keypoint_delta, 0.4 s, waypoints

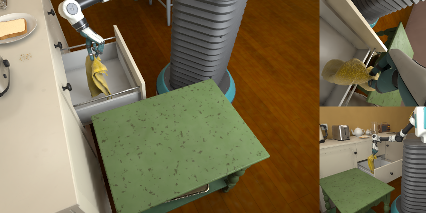R -303 705 820, -16 88 -45, 94 27 21, 0, tips 8 35 125, 17 49 125, 6 45 63, -10 43 56, -22 42 51. Camera 1383, 0 80 60, 100 0 0

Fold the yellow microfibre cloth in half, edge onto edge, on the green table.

R501499492501500501500501505t507514496i502487494m500500500r500500500l500500500
